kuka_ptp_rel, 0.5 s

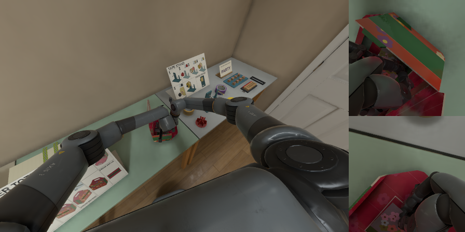R joints 52 39 -80 52 -86 49 -66, 596 -117 36, 12 75 -65, -5 -65 -76, 0, tips 17 41 123, 24 54 124, 6 54 124, -14 43 56. L joints 62 9 -81 59 -151 71 151, 564 -20 80, 56 70 -44, -18 62 76, 0, tips 36 -77 94, 30 -110 121, 6 -40 65, -13 -37 60. Torso joints 823. Base. Head -19 52. Camera 121 -24 751, 58 -19 -79, -32 -95 0

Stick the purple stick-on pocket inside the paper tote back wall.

R: PTP_REL {A1 0.00, A2 -0.15, A3 0.04, A4 -0.28, A5 0.09, A6 0.06, A7 -0.17}
L: PTP_REL {A1 -0.68, A2 -1.05, A3 -0.23, A4 -2.10, A5 -0.56, A6 -1.28, A7 -0.10}
L: GRIP(0.1)
